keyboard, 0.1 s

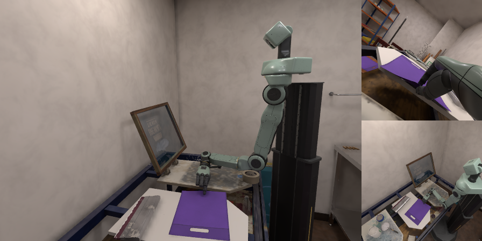R 116 647 1070, -15 84 -52, -22 -55 -81, 0, tips 20 45 149, 22 65 151, 8 52 90, -13 49 80. Camera 671, -1 19 98, 100 4 0

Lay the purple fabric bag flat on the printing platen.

> a1 r3 s2 thumb 0 2 0
